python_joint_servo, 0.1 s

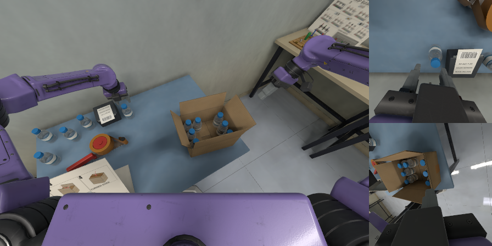R joints 130 54 32 82 -7 -90 14, 520 -335 293, -13 46 -88, 24 -85 -48, 0. L joints 108 47 47 86 -66 -65 -111, 593 329 168, 19 5 -98, -28 96 0, 49. Torso joints 838. Base. Head 0 60. Camera 117 0 757, 50 0 -87, 0 -100 0
right.servo_j([2.266, 0.940, 0.556, 1.432, -0.129, -1.566, 0.242])
right.gripper.move(0.000)
left.servo_j([1.883, 0.820, 0.826, 1.493, -1.153, -1.127, -1.943])
left.gripper.move(0.049)
torso.move(0.838)
base.move(0.000, 0.000, 0.000)
head.move(0.000, 1.050)

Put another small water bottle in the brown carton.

right.servo_j([2.267, 0.943, 0.555, 1.432, -0.129, -1.568, 0.241])
left.servo_j([1.839, 0.821, 0.826, 1.424, -1.158, -1.084, -2.015])
